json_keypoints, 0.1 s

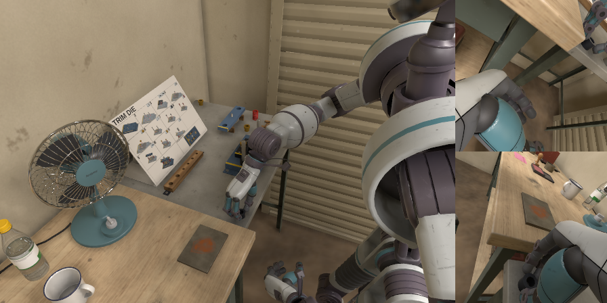R 410 -69 886, 2 4 -100, 53 85 4, 23, tips 21 33 153, 34 77 155, 9 76 155. L 221 25 778, -20 -90 -39, -87 -2 49, 40, tips 21 -27 153, 30 -88 155, 6 -88 154. Base. Camera 211 596 1695, 26 -74 -62, -95 -31 -4
{"right": {"points": [407.1, -73.5, 1006.3, 398.3, -87.4, 885.5, 421.2, -50.8, 887.3], "thumb": [21.5, 33.2, 153.2], "index": [34.0, 77.5, 154.9], "middle": [9.2, 76.2, 154.7]}, "left": {"points": [244.7, 132.6, 825.1, 194.2, 24.5, 792.5, 247.0, 25.5, 763.1], "thumb": [21.3, -27.3, 153.1], "index": [29.7, -88.0, 154.9], "middle": [5.9, -88.1, 154.4]}, "base": [0.0, 0.0, 0.000]}

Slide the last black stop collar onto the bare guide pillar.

{"right": {"points": [407.1, -73.5, 1007.3, 402.7, -80.4, 886.8, 416.9, -57.8, 888.0], "thumb": [21.5, 41.2, 152.2], "index": [33.2, 72.0, 154.1], "middle": [9.2, 74.9, 154.0]}, "left": {"thumb": [20.7, -27.1, 153.1]}, "base": [0.1, -0.1, 0.000]}
